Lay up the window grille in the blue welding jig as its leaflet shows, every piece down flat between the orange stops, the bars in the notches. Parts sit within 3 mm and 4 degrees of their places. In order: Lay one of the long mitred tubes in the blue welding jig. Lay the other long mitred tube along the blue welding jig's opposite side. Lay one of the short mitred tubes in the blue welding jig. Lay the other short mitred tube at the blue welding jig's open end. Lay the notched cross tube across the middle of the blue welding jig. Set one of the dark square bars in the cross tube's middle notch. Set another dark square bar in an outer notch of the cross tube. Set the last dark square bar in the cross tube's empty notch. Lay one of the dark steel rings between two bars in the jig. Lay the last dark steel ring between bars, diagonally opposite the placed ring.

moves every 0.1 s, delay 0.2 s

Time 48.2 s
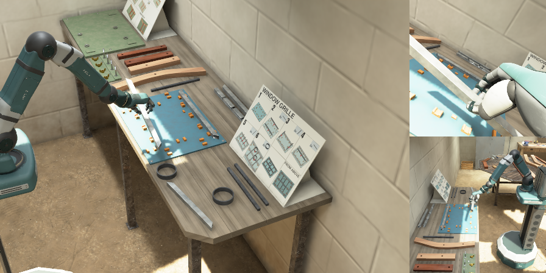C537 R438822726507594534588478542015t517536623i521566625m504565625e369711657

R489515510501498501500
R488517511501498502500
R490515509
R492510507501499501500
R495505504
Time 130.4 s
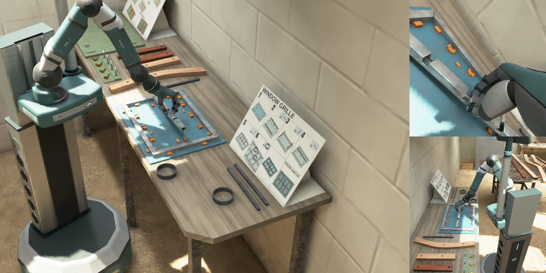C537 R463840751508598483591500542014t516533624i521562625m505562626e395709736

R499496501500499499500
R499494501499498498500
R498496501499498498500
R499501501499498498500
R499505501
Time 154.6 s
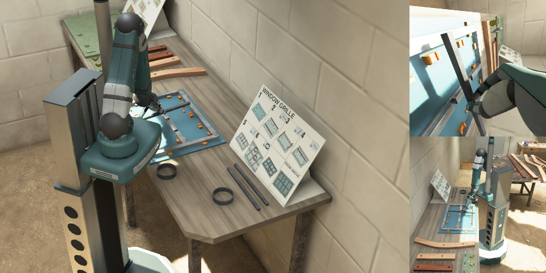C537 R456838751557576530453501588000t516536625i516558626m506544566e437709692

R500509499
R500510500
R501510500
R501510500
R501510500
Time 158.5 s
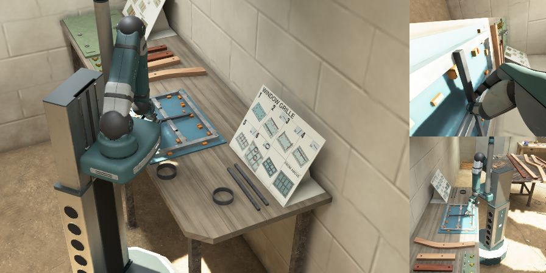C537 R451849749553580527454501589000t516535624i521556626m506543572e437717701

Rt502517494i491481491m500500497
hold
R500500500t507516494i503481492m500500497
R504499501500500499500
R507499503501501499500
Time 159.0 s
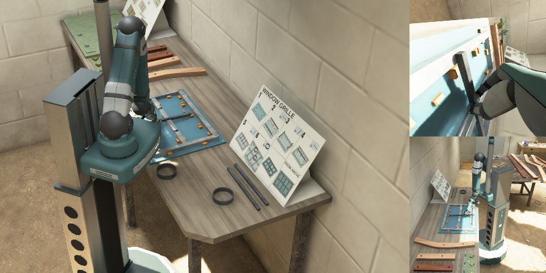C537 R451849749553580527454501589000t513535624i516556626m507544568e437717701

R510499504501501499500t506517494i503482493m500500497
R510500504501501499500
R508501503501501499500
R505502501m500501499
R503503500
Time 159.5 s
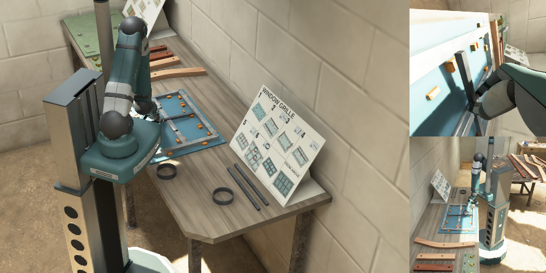C537 R454849750555579527455501589000t515535624i516556626m507544564e439718701

R502504499
hold
hold
R501503500t504513496i502486495
Rt502505499i501495499
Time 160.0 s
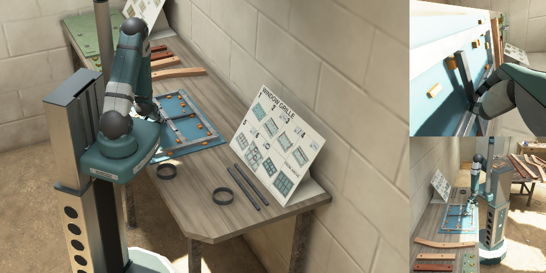C537 R455851751555579528455500589000t515535624i516556626m507545563e440719703

Rt500499500i500501500
Rt500497500i499503500
Rt500495500i499505500
Rt500493500i499508499m500498503
R500500499t500496500m500499507
Rt501499500i500504499m500500506
Ri500501500m500500504
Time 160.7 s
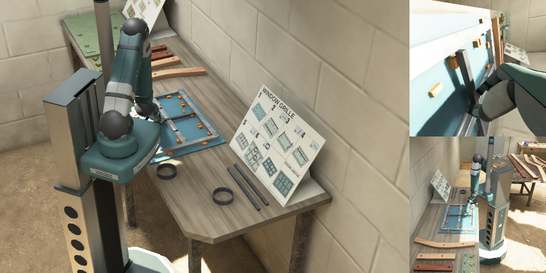C537 R455851751555579527456500590008t514530624i515561626m507544563e440720703

Rm500500502
Rm500500502
Rm500500502
Rm499500502
Rm499500502
R501500499m500500502
Rm500500502
R500500500m500500502
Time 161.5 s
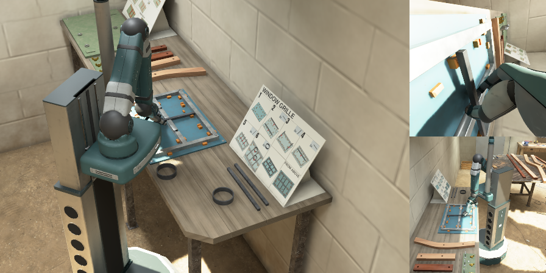C537 R455851751555579527456500590010t515529624i515565625m506543572e440720703

R499500502
R498500503
R499500503
R499500502
R499500501
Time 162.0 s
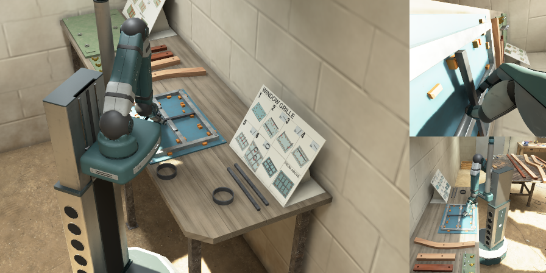C537 R455852752555579527455500589010t515529624i515565625m506543574e440720703

R499500501
R499500501
R499501501500499500500
hold
R500500501
hold
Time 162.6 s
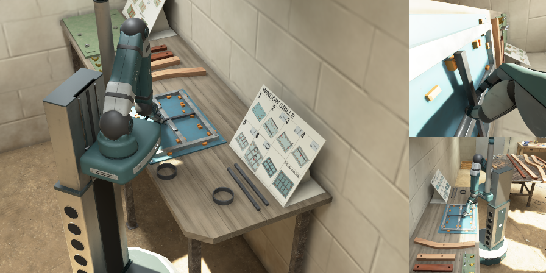C537 R455852752555579528455500589011t515528624i515565625m506543574e439720704

R500500500500500500500
R500500499
R501500497
R502499496500501500500
hold
hold
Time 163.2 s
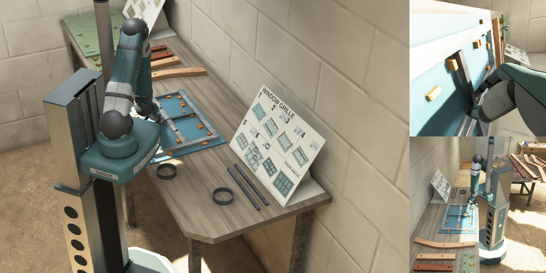C537 R455852752555579528455501589011t515529624i515565625m506543574e440720704

R500500499
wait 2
R500493500t500499500
R501485499
R505477497500502500500
R513474495500504501500
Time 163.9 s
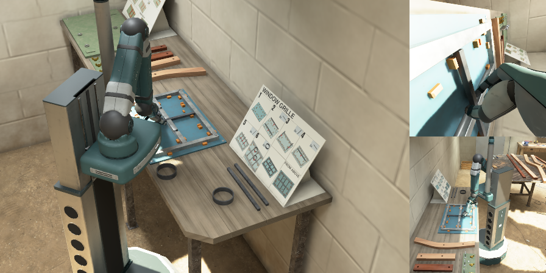C537 R455851751555579527455501590011t515529624i515565625m506543574e440719703

R528480490500510502500
R542487484499514503500
R549494480499517504500
R550497478500518504500
R550498476500518504500
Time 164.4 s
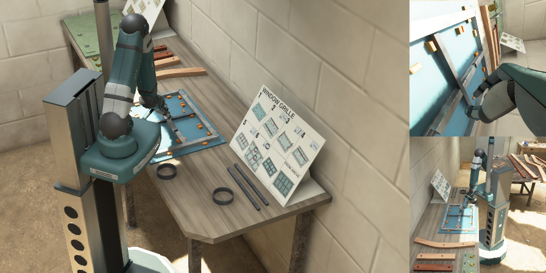C537 R466841747556581520467500594012t515528624i515565625m506543574e443710691

R549498474500517504500
R548498470500517504500
R547498467500518503500
R545499465500518503500
R544499463500518503500
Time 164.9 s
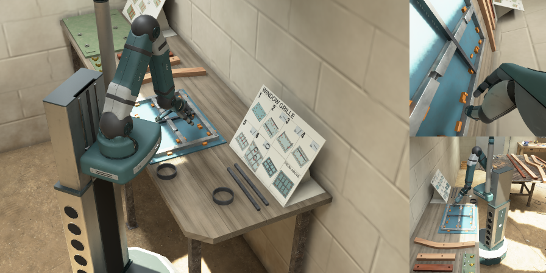C537 R490839734553585502498498600012t515528624i515565625m506543574e453708684

R542498461501518503500
R540498459501518503500
R537498456501518503500
R535498455501518503500
R533499453501518503500
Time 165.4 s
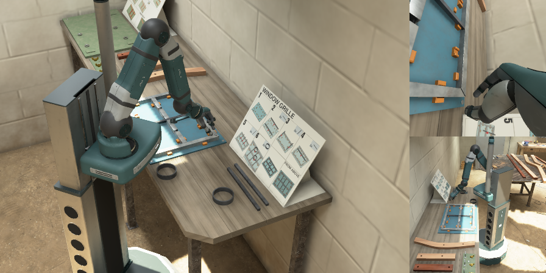C537 R511839715545589488530498595012t515528624i515565625m506543574e462707674

R531499451501518503500
R528499449501518503500
R525498448502518503500
R522498446502518503500
R520498445502518503500
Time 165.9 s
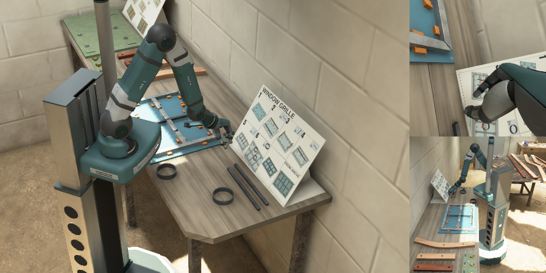C537 R527838691533592478559498581012t515528624i515565625m506543574e467707663

R518499444502518503500
R515499445502517502500
R512499446502517502500
R510499450502515502500
R508499460501512501500
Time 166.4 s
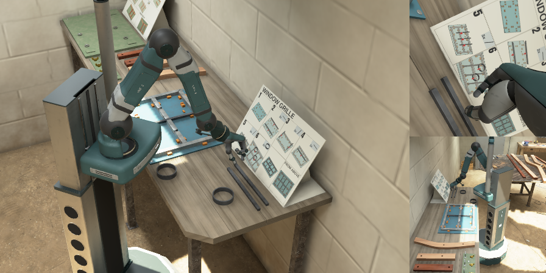C537 R536838664520594474582499557012t515528624i515565625m506543574e470706652

R506499471501509501500
R503500483
hold
hold
hold
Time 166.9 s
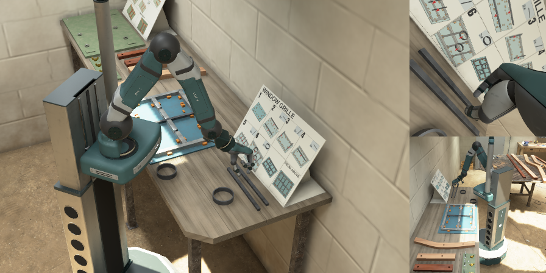C537 R540837647512596473591500540012t515528624i515565625m506543574e471706645

R499510500
R499521500
R499529501
R499529501
R499524500
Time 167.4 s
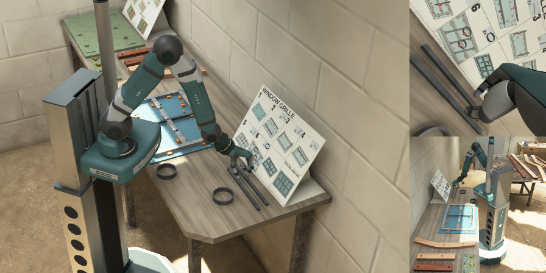C537 R539841647512596473591500541012t515528624i515565625m506543574e475708645

R500517500
R500513500
R500510500
R500506500
R500502500
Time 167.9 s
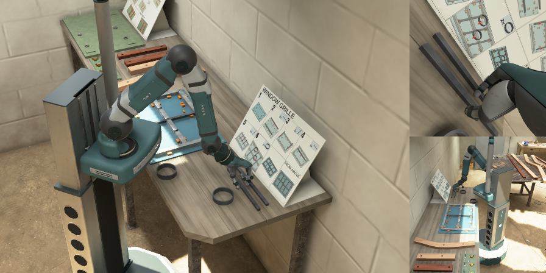C537 R539853647512596473591500541012t515528624i515565625m506543574e485716645

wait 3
Ri500501500
Rt500505500i500495500
hold
hold
Rt500504500i501494500
